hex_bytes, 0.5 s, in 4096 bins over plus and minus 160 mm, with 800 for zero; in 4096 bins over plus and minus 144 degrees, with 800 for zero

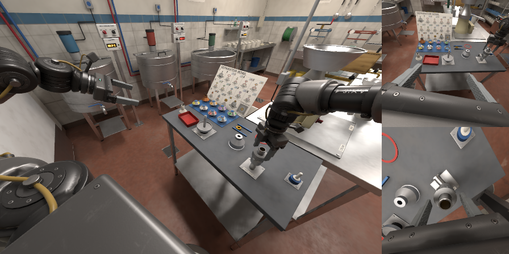R 304 433 350, 0 100 0, 18 0 -98, 68. L -233 227 466, 74 50 46, 46 12 -88, 110. Base. Camera 570, 0 65 76, 100 0 0

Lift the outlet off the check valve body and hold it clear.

8018097EC800800800BED800800800800800800000800800800
